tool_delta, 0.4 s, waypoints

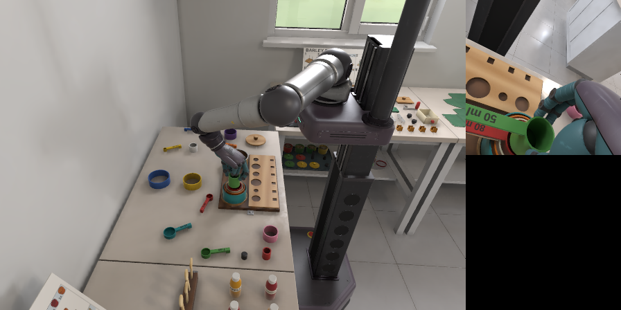R 17 720 861, 0 100 1, 95 0 -30, 36, tips 15 21 124, 25 71 126, 7 72 125, -11 42 56, -22 41 51. Base. Camera 845, 1 59 81, 100 -2 0

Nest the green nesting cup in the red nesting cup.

R500500517500500500485t501518496i499490498m500492498r500500500l501500501 B500500500
